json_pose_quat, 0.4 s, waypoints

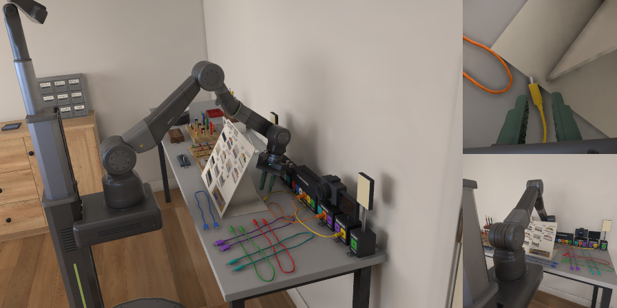R 610 -41 853, -32 -4 -95, -59 79 16, 25. Base. Camera 25 -1458 1619, 28 89 -37, 94 -33 -7
{"arm": {"position": [0.610, -0.041, 0.853], "rotation": [0.158, 0.323, -0.933, -0.033], "gripper": 0.025}, "base": [0.000, 0.000, 0.000]}

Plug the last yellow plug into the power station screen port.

{"arm": {"position": [0.607, -0.042, 0.818], "rotation": [0.159, 0.348, -0.923, -0.035]}}
